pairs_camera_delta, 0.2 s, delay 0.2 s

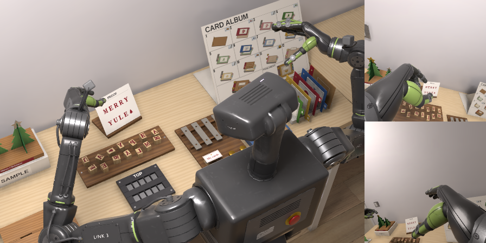R 287 -223 1681, -92 32 22, -25 -93 28, 96, tips 15 -12 123, 21 106 124, 4 106 125, -13 107 122, -28 104 102. L -246 -70 1662, 50 -9 86, 78 47 -41, 18, tips 15 -24 124, 16 -69 125, 6 -43 74, -10 -40 66, -22 -39 60. Base. Camera 2373, 2 -66 -75

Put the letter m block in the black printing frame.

R: position x=+0 y=+0 z=+0 rotation rx=+0.1 ry=+0.0 rz=+0.0 | L: position x=+38 y=+25 z=+68 rotation rx=-6.6 ry=-1.0 rz=+7.7 grip=-1 thumb thumb_x=+0 thumb_y=-1 thumb_z=+0 index index_x=-1 index_y=+0 index_z=+0 middle middle_x=+0 middle_y=+0 middle_z=+1 ring ring_x=+0 ring_y=+0 ring_z=+1 little little_x=+1 little_y=-1 little_z=+0 | base forward=+0 left=+0 turn_left=+0.0
